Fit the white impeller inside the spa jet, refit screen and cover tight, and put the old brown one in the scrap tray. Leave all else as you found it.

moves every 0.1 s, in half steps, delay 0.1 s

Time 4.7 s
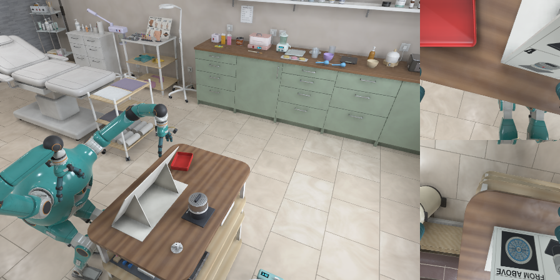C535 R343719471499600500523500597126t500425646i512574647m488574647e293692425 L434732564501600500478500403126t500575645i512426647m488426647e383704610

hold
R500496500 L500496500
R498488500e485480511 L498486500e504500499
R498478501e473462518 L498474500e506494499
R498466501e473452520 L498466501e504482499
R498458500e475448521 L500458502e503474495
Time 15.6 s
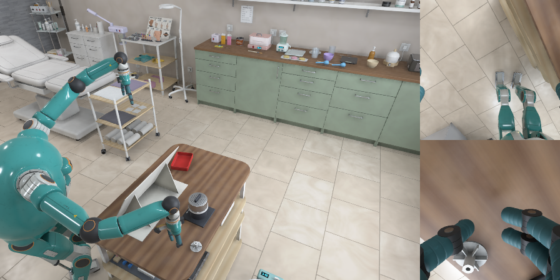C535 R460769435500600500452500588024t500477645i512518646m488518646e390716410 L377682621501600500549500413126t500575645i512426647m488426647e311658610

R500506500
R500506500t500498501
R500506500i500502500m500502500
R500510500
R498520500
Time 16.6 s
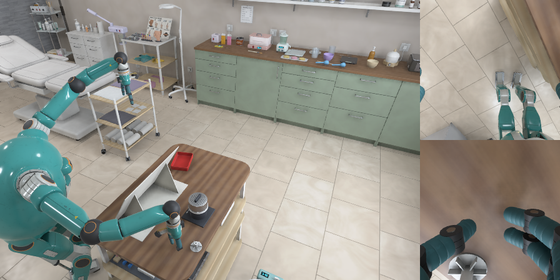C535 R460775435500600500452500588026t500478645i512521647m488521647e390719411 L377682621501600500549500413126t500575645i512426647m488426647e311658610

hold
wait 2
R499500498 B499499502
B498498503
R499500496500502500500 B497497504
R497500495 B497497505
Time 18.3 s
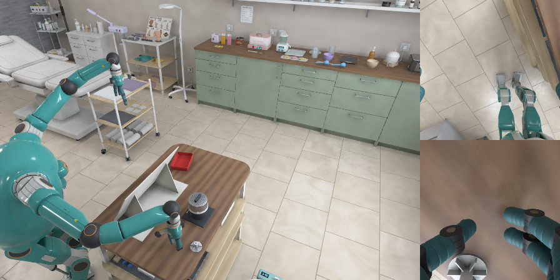C535 R460775435500600500452500588026t500478645i512521647m488521647e392718406 L366682619501600500555500416126t500575645i512426647m488426647e301658604

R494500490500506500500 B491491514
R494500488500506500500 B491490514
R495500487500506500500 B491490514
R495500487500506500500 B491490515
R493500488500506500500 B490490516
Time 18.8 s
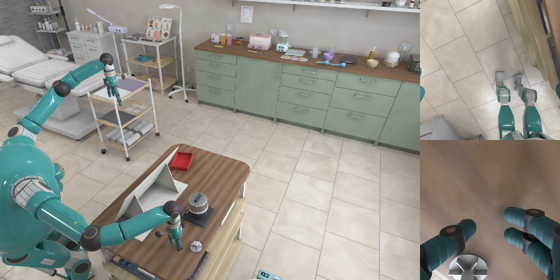C535 R461775434500600500452500588026t500478645i512521647m488521647e393717403 L358682616501600500559500419126t500575645i512426647m488426647e294658598

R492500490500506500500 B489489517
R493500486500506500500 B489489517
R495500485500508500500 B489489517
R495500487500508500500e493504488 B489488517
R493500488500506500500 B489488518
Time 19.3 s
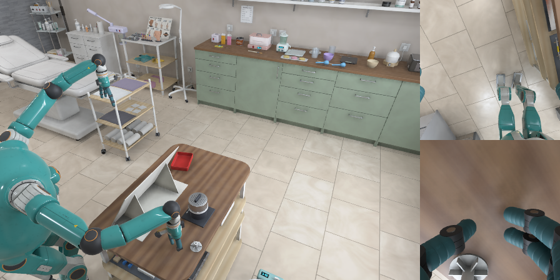C535 R460775434500600500452500588026t500478645i512521647m488521647e395716399 L349682613501600500564500423126t500575645i512426647m488426647e285658591

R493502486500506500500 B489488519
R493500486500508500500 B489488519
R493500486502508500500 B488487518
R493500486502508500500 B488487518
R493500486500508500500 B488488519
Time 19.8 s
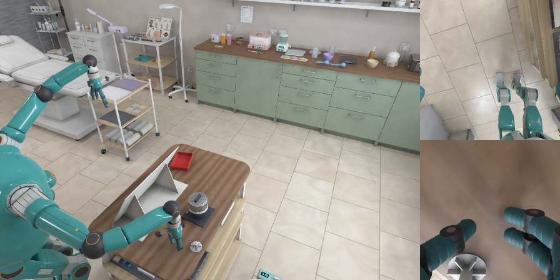C535 R461776435500600500452500588026t500478645i512521647m488521647e398715394 L339682609501600500569500427126t500575645i512426647m488426647e277658582

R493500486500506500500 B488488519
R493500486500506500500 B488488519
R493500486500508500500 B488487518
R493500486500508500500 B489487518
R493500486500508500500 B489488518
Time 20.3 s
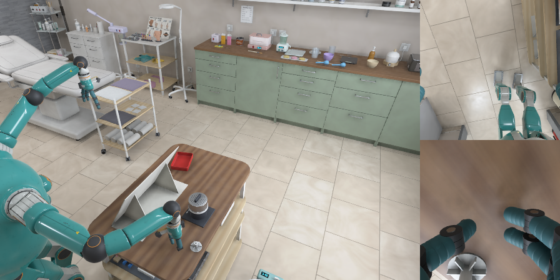C535 R461776435500600500452500588026t500478645i512521647m488521647e401713390 L327682603501600500574500433126t500575645i512426647m488426647e268658572

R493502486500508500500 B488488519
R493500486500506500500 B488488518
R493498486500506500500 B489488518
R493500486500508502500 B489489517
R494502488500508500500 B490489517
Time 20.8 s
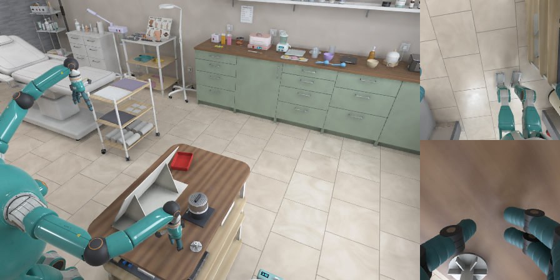C535 R461775434500600500452500588026t500478645i512521647m488521647e405711386 L318682598501600500578500438126t500575645i512426647m488426647e261658562

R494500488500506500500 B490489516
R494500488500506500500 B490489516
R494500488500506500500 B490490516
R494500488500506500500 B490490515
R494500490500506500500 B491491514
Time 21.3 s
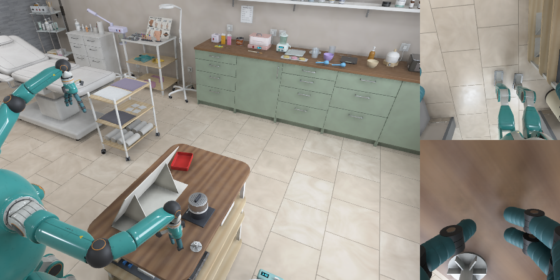C535 R461776435500600500452500588026t500478645i512521647m488521647e409708383 L310682592501600501582500443126t500575645i512426647m488426647e255658553

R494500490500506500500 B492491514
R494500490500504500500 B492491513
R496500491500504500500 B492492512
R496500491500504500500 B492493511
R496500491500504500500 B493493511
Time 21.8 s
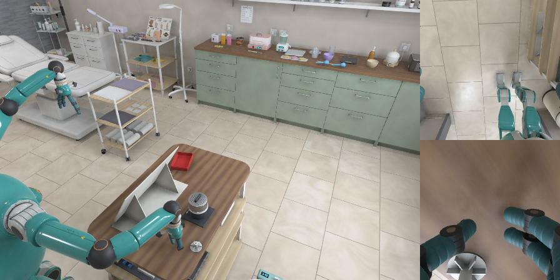C535 R461776435500600500452500588026t500478645i512521647m488521647e412706380 L303682587500600501585500448126t500575645i512426647m488426647e250658545

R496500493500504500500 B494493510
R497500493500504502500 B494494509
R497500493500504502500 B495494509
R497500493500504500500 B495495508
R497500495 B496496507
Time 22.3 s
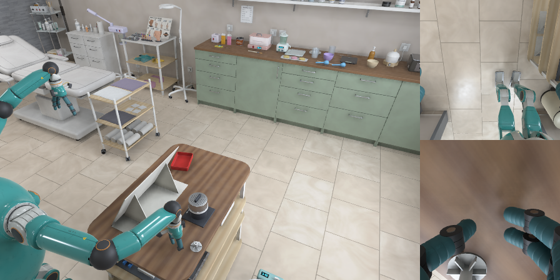C535 R461776435500600500452500588026t500478645i512521647m488521647e414704379 L298682583500600501587500451126t500575645i512426647m488426647e247658539

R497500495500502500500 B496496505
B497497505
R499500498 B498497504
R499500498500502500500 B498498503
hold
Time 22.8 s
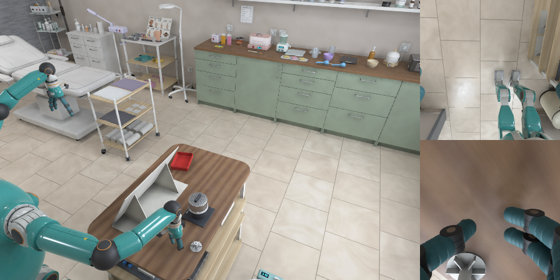C535 R461776435500600500452500588026t500478645i512521647m488521647e415703378 L296682580500600501588500453126t500575645i512426647m488426647e246658536

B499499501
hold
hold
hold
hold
